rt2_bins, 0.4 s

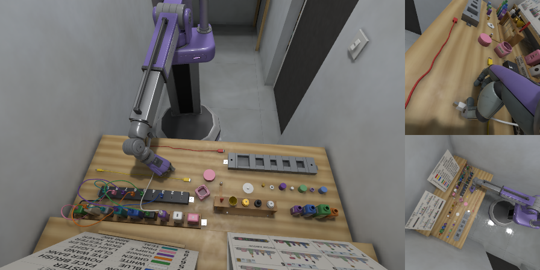R 693 -101 5, -22 -12 -97, 47 86 -22, 15, tips 17 26 104, 16 75 108, 6 36 87, -9 31 78, -18 32 70. Base. Camera 1110 69 891, -55 3 -83, 9 100 -2

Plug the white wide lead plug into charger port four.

0 119 115 139 165 126 110 223 128 128 128 130 123 126 128 128 128 128 128 128 128 128 128 128 128 128
